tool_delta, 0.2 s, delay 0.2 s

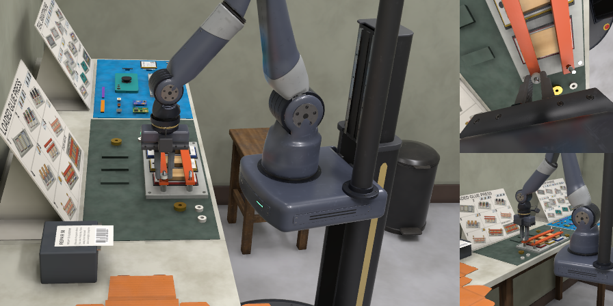R -103 839 1584, 1 100 1, 99 -1 13, 18. Base. Camera 900, 3 44 90, 100 -7 0

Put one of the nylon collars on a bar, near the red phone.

R500500506500500500493 B500500500
